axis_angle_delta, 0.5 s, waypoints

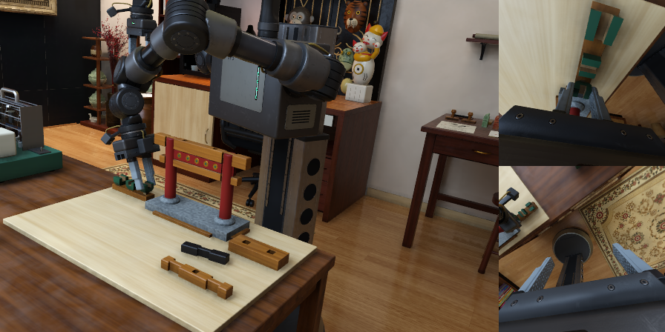R 358 -219 1096, 1 0 -100, -1 -100 0, 110. L 471 73 814, -11 34 -94, -95 -32 0, 29. Camera 922 1043 1209, -60 -74 -30, -79 61 9

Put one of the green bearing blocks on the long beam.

right position: -0.1 0.0 0.0
left position: -0.5 1.4 16.9; rotation: -0.36 -0.90 -0.24 0.1; gripper: 0.0
